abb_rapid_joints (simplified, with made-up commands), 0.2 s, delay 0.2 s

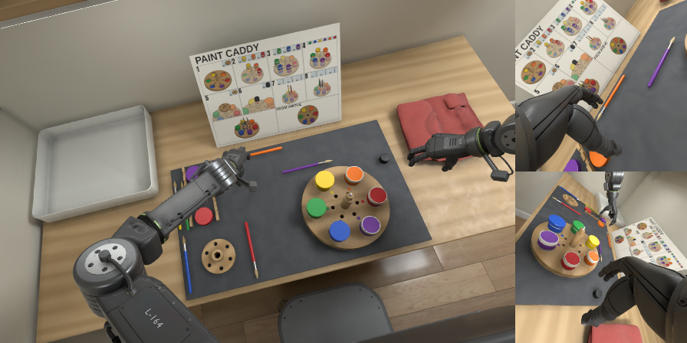R joints 33 74 -55 110 92 -44 -37, 430 -270 152, 0 1 -100, 50 87 0, 66, tips 12 0 105, 20 79 105, 5 79 105, -8 34 55, -18 33 50. L joints 72 46 -106 88 48 -29 45, 568 191 87, 0 0 -100, -91 41 0, 72, tips 13 3 104, 20 -82 105, 6 -82 105, -8 -34 55, -18 -33 50. Torso joints 790. Base. Camera 195 154 894, 40 0 -91, -22 -97 -9
T_ROB_R: MoveAbsJ [33.2,73.7,-54.9,110.5,91.8,-44.1,-37.1], v10, fine, tool0;
T_ROB_R: g_MoveTo 66.4;
T_ROB_R: Set_thumb [12.4,-0.4,104.8];
T_ROB_R: Set_index [19.8,78.7,105.4];
T_ROB_R: Set_middle [5.4,78.5,105.1];
T_ROB_R: Set_ring [-8.3,34.2,55.0];
T_ROB_R: Set_little [-17.9,32.9,50.2];
T_ROB_L: MoveAbsJ [72.2,45.5,-106.2,88.0,47.8,-29.5,44.9], v10, fine, tool0;
T_ROB_L: g_MoveTo 72.2;
T_ROB_L: Set_thumb [12.7,2.9,104.0];
T_ROB_L: Set_index [20.0,-81.9,105.2];
T_ROB_L: Set_middle [5.5,-81.9,105.0];
T_ROB_L: Set_ring [-8.4,-33.9,55.2];
T_ROB_L: Set_little [-18.0,-33.0,50.3];
Set_torso [790.2];
Set_base [0.0,0.0,0.0];

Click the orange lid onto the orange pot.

T_ROB_R: g_MoveTo 66.5;
T_ROB_R: Set_middle [5.4,78.4,105.1];
T_ROB_R: Set_ring [-8.3,34.4,55.0];
T_ROB_R: Set_little [-17.7,32.9,50.3];
T_ROB_L: MoveAbsJ [71.7,45.7,-109.9,75.7,59.1,-20.8,35.1], v300, fine, tool0;
T_ROB_L: g_MoveTo 72.5;
T_ROB_L: Set_thumb [12.8,2.9,104.0];
T_ROB_L: Set_index [20.0,-81.8,105.2];
T_ROB_L: Set_ring [-8.5,-34.0,54.4];
T_ROB_L: Set_little [-17.8,-33.2,50.4];
Set_base [0.0,0.1,0.0];
